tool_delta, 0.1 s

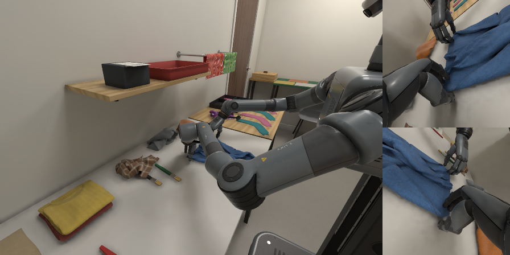R 148 516 921, -6 100 5, -83 -2 -56, 36, tips 17 20 123, 26 73 124, 6 73 125, -15 73 121. L 8 515 737, -7 100 4, -14 3 -99, 37, tips 17 -20 124, 26 -73 125, 6 -73 125, -15 -73 121. Base. Camera 1317, 1 43 90, 100 -2 0

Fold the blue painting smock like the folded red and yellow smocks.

R500500502500500500501t500500500i500501500m500500500r500500500 L500500502500500500501t500500500i500500500m500500500r500500500
